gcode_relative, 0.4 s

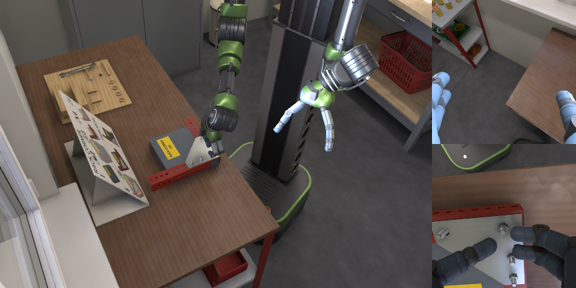R 469 -5 83, 0 0 -100, 37 93 0, 15, tips 0 -16 129, 12 15 130, -12 16 131. L 511 338 434, 62 16 -77, 12 -99 -11, 126, tips 0 75 145, 12 -74 147, -12 -74 147. Base. Camera 1267 600 1229, -54 -39 -74, -63 78 4

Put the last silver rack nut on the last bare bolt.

T1 G91 G1 X-0.3 Y-0.4 Z6.7
T2 G91 G1 X0.3 Y0.0 Z-0.1
